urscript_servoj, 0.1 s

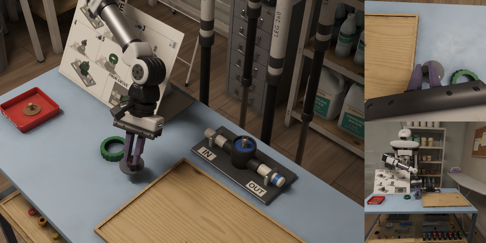R joints 33 103 -107 114 -112 59 72, 754 194 87, 44 14 -89, 33 -94 1, 15. Torso joints 672. Base. Camera 1257 893 1018, -51 -52 -69, -71 70 -1
servoj([0.5716, 1.8063, -1.8589, 1.9940, -1.9515, 1.0218, 1.2483])
rq_move(221)
set_torso([0.672])
set_base([0.000, 0.000, 0.0000])

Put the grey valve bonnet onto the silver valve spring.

servoj([0.5501, 1.8489, -1.8090, 2.0801, -1.9185, 1.0439, 1.2555])
rq_move(255)
set_torso([0.673])
set_base([0.000, 0.000, 0.0001])
